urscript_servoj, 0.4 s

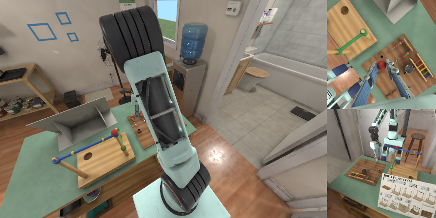R joints -11 26 -21 107 25 48 -95, 509 0 212, 6 16 -99, 95 -33 0, 30. Torso joints 411. Base. Camera -9 94 751, 61 -36 -70, -50 -87 0
servoj([-0.1996, 0.4595, -0.3628, 1.8732, 0.4359, 0.8434, -1.6583])
rq_move(200)
set_torso([0.411])
set_base([0.000, 0.000, 0.0000])

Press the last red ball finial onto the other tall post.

servoj([-0.3763, 0.3147, -0.3263, 1.9367, 0.3387, 0.8811, -1.4650])
rq_move(221)
